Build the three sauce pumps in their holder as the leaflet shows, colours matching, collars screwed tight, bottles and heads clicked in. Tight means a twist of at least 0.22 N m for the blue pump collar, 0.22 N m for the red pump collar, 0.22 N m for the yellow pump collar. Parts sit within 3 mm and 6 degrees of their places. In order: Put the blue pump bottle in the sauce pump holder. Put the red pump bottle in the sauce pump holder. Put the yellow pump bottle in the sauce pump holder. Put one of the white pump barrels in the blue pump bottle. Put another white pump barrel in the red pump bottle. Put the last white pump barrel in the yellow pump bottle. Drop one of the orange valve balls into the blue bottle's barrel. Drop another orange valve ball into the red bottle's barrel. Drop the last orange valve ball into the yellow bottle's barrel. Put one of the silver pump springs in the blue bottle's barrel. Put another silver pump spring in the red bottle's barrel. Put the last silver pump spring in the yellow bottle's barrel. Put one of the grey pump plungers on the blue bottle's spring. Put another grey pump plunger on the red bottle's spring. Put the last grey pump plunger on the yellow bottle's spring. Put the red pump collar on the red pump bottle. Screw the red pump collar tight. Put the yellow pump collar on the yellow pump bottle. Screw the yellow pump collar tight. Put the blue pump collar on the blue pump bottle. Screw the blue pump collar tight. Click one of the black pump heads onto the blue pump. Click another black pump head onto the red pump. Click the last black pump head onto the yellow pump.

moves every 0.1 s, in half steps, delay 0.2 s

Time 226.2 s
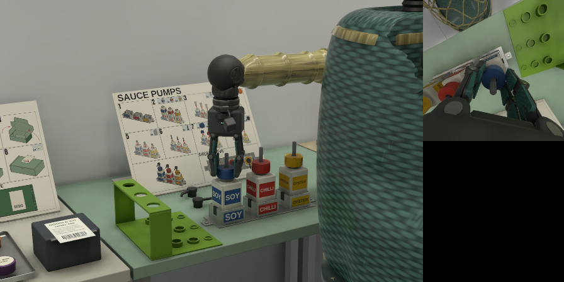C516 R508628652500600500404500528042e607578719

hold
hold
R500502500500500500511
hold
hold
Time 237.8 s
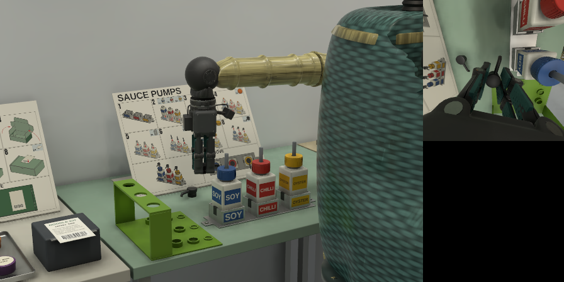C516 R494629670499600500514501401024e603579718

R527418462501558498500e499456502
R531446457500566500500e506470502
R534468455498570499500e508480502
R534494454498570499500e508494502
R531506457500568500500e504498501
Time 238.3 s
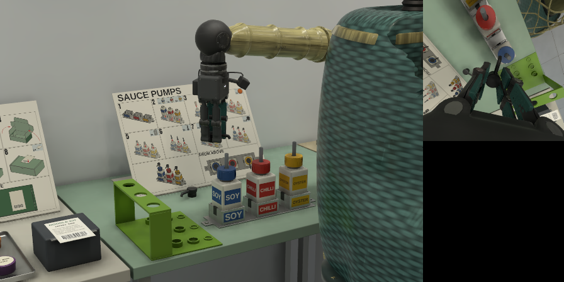C516 R501609660499600501462500408024e604567718

R527512462500560500500e504500501
R524514467498550499500e504506501
R518516474498538499500
R511512482500528500500
R507508491500514500500
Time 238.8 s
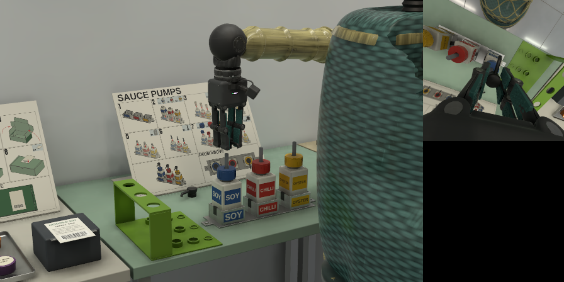C516 R509610650499600501421500439024e606566719

R501502496
R501500498498502499500
hold
hold
hold
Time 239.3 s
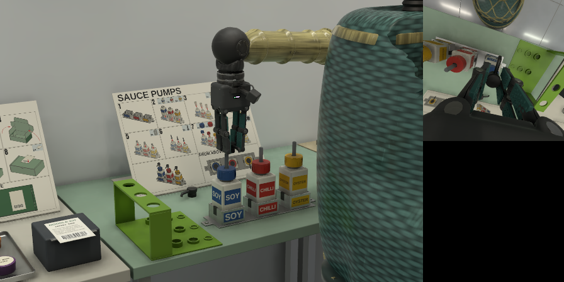C516 R510612648500600500413500450024e606567719

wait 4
R495500509502502501500
R491502518
R490502520500502500500
R494500515500504500500
R498500508
R499502504
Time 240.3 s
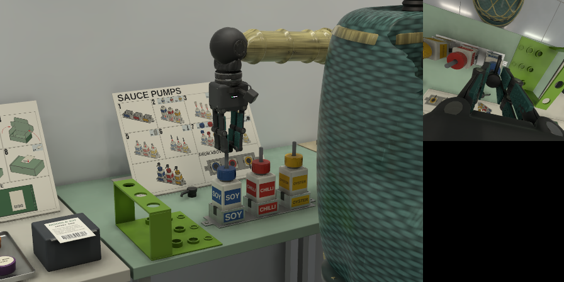C516 R509612651500600500412500452024e606567719

R498504501
R498504499
R500504500
R500506500
R500508500
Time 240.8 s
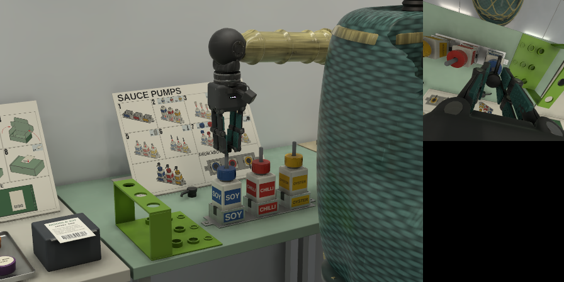C516 R508613652500600500412500453024e607567719

R500508500e498508499
Re499506498
hold
hold
hold
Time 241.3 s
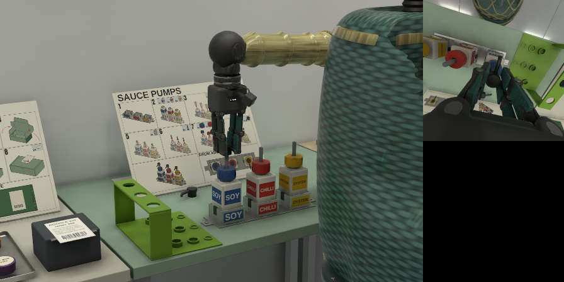C516 R508615652499600500412500453024e607568719

R500506500
R500510500
R500510500
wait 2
R500512500
R500516500
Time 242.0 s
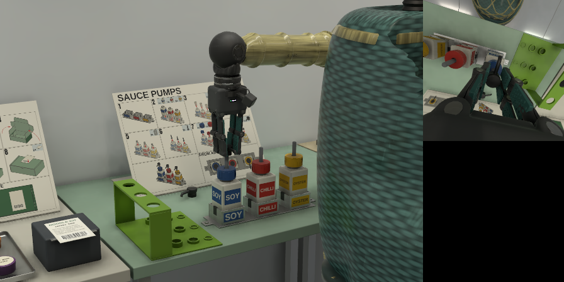C516 R508615652499600501412499453024e607568719

R500518500
R500520500
hold
hold
R500524500
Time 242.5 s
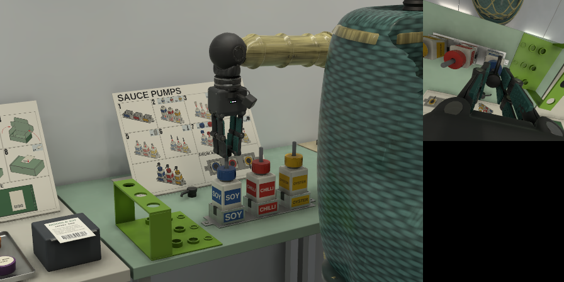C516 R508616652499600501412499453024e607568719

R500530500
hold
hold
R500514500e500512500
R500504500e496508501
R500496500
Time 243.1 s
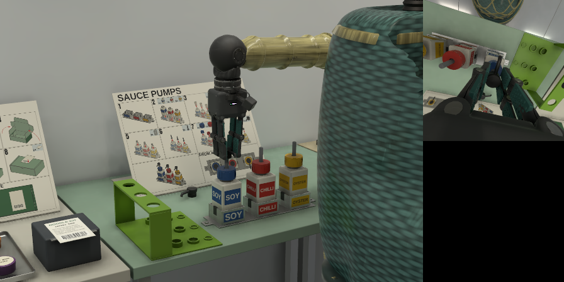C516 R508617652499600501412499453024e607569719

R500490500
R501488498
hold
R500494500
hold
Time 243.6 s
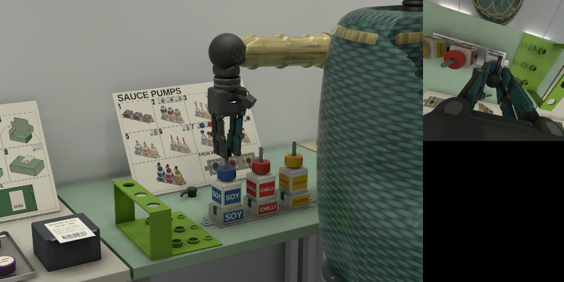C516 R508616652500600500412500453024e607569719

hold
R500500500
R500504500
hold
R501504498501500498521
hold
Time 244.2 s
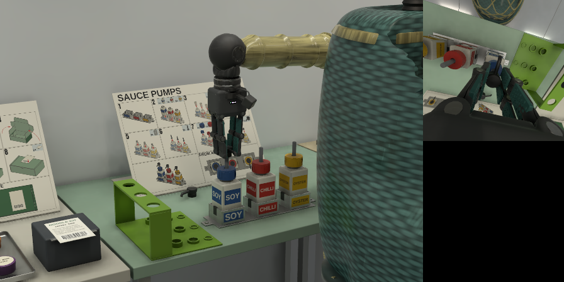C516 R508616652499600500412500453024e607569719

hold
R500500500
R500498500500498500500
R498484501500496500500
R496468507500490500500
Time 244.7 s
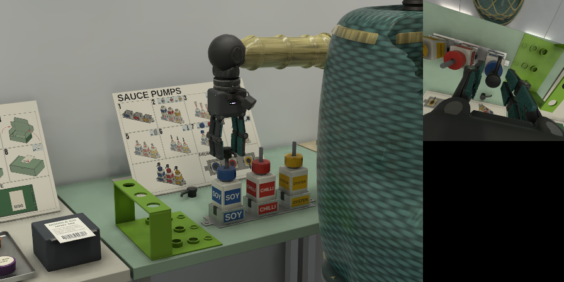C516 R508617652500600501412500453046e607569719

R490456520500474500500e499482502
R482454532500458500500e502486501
R477468543500444500500e504492501
R474484549500436500500e504498501
R473498551500434500500e502504501
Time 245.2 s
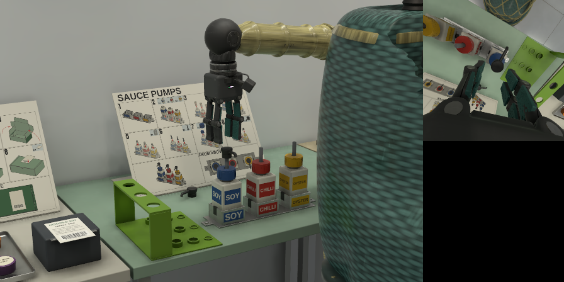C516 R506607657500600501426500432046e607565719

R473512551500432500500e500510500
R473536551500432500500e498524501
R473558551500434500500
R473574551502434501500
R473580551502434501500e497544497
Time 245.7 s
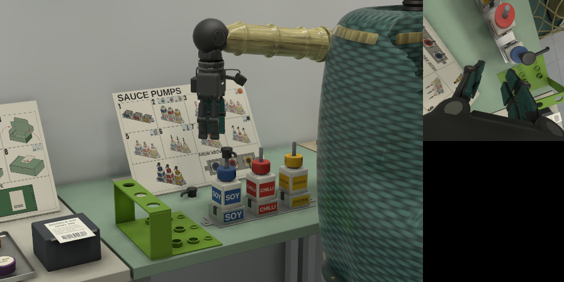C516 R498611672500600500481500402046e607567719

R474584549500434500500
R474584549500434500500
R474582547502438501500
R477576545501440502500e493534496
R479564538501448502500e493532496
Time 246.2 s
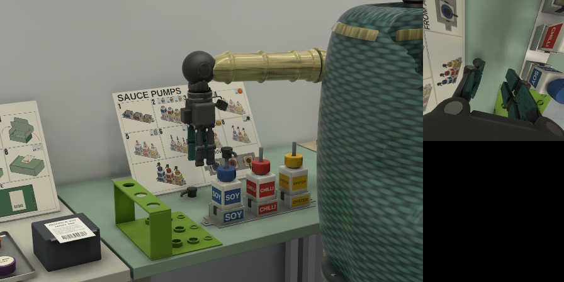C516 R491633685501600499542499409046e606578718

R483552530502460501500e493524496
R487538523502470501500
R491528516500478500500
R495514509499488502500
hold
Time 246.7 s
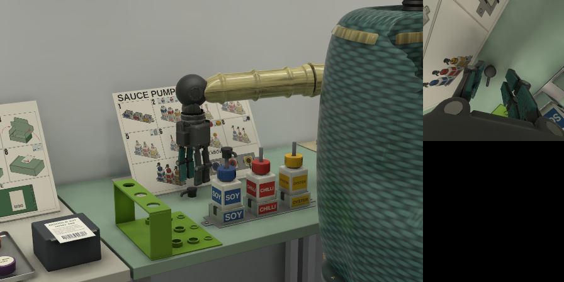C516 R486648694500600500574500433046e603585717

R500500500502498501500
hold
hold
R498516501500498500500
R496530501500496500500
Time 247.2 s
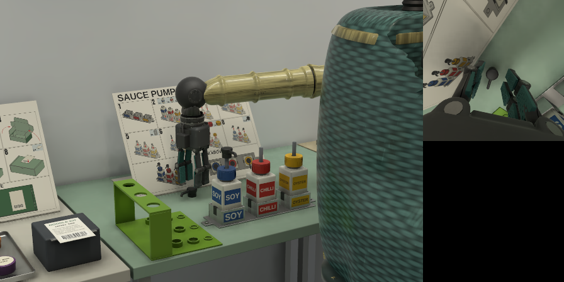C516 R486649695500600500577500436046e603585717

R496534499
R496528499500498500500
R500518500
R500508500
hold
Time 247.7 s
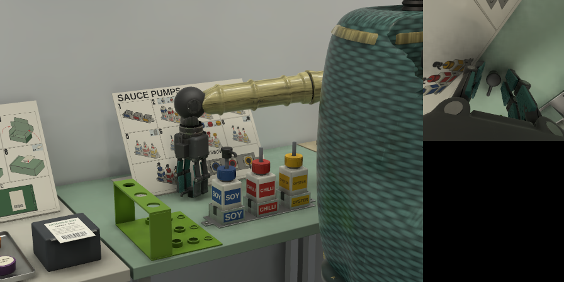C516 R485656696500600500578500438046e602588716

R501500498500500500460
R501498498500500500460
R500498500500500500460
R500500500500500500473
hold
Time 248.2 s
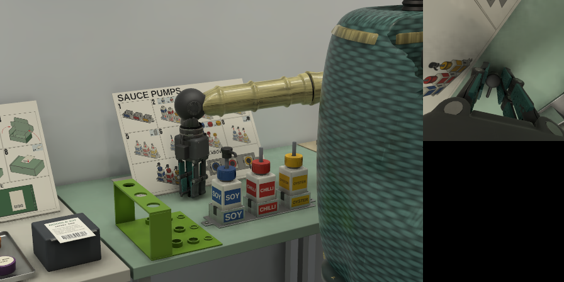C516 R485657695500600500578500438026e602588716

hold
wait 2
R503484497500496500500
R510468493500492500500e509486505
R524450482500478500500e521480508
R539440472500466500500e532472511
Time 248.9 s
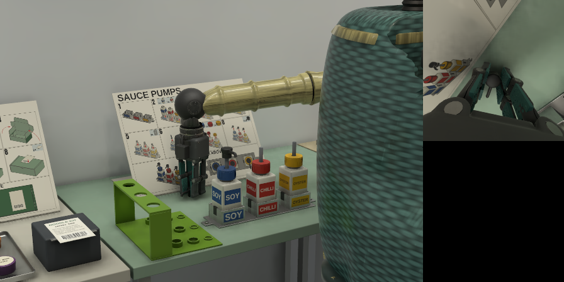C516 R485657695500600500579500438025e603588716

R551432467500456500500e538462513
R557432462499450498500e544464513
R559434461499446498500
R557434460499446498500
R558434458499448498500
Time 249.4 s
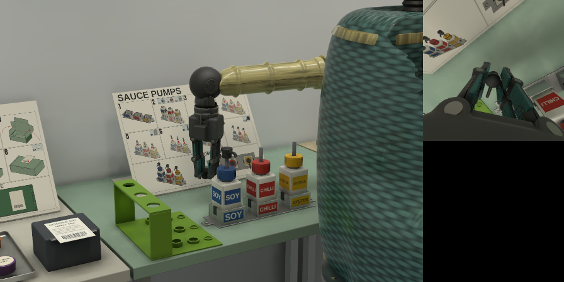C516 R497640688499600500595501468025e612580719

R559434461499446498500e540466507
R559440461499446498500e540472505
R557444462499450498500e536474504
R547450466500456500500e530476502
R540466470501464498500
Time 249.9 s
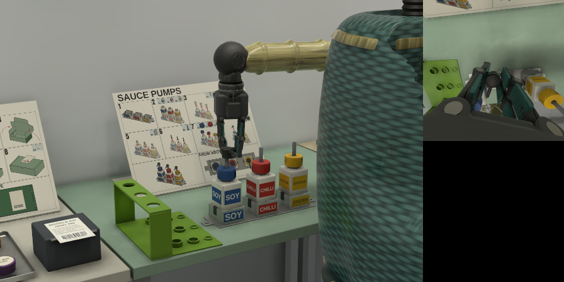C516 R513623677499600500598500519025e624570721

R529474479499472498500
R520484487499480498500
R510490493498490499500
R504494495500496500500
R501498498
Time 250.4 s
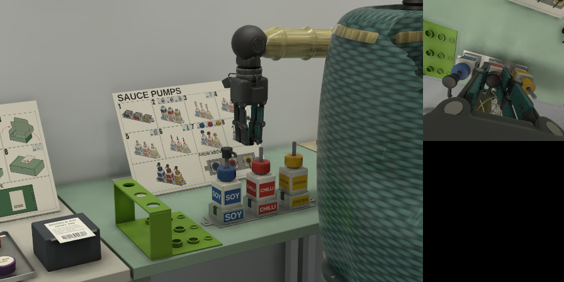C516 R522614670500600500588500547025e630565722

hold
hold
hold
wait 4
R513500489
R526502480498498499500
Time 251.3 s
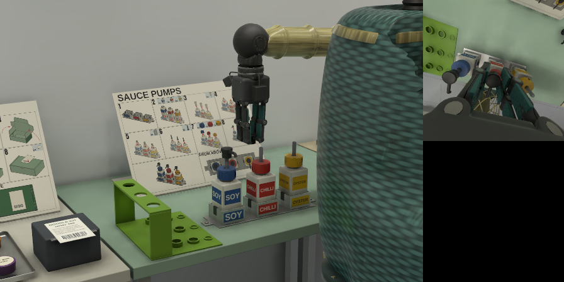C516 R523613669500600500587500550025e630565722

R528500481
R523500486
R513500491
R505502497
R501504498
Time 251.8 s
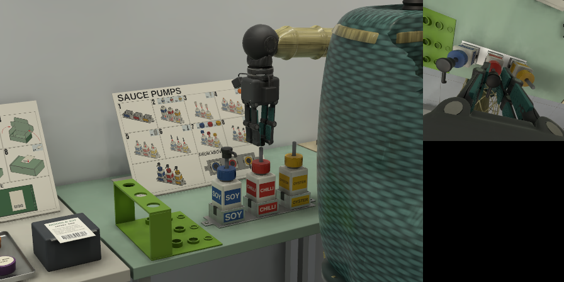C516 R529613666500600500586500550025e634565722

hold
R498504499
R500506500
R500508500
R501508498e496514499
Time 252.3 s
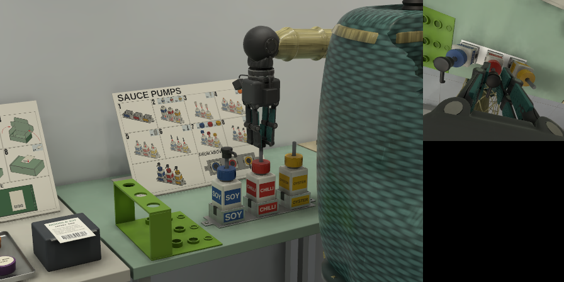C516 R529614665500600499586500550025e634565722

R501506498e498510499
hold
hold
hold
R500508500
R500512500
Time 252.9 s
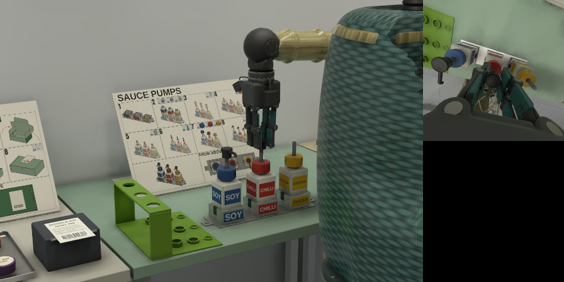C516 R529615665500600499586500550025e634566722

hold
hold
R498514499
R498522499
R500526500
R500526500
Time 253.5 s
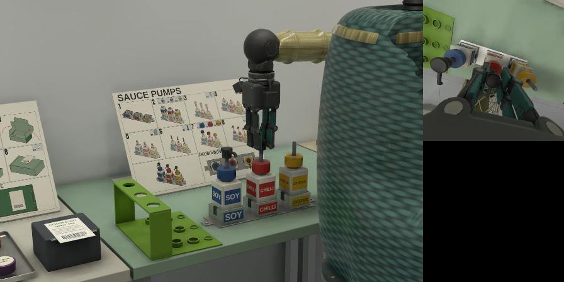C516 R529616665500600499586500550025e634567722

R500526500
hold
hold
R500516500
R500506500
R500498500
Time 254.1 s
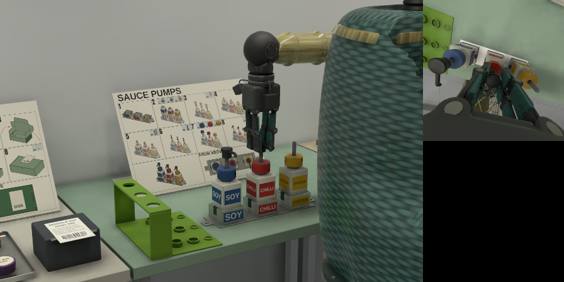C516 R529617665500600499586501550024e634567722

R500490500e498500499
R501488498
hold
hold
R500500500
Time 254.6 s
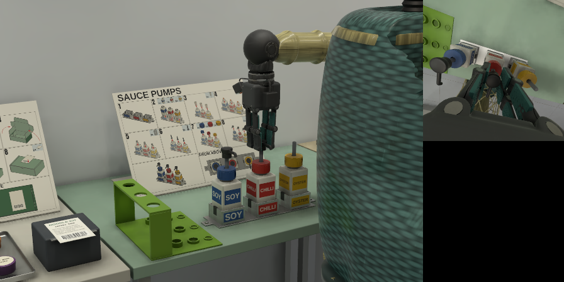C516 R529616665500600499586500550024e634567722

R500506500
hold
R500504500500500500521
hold
hold
hold
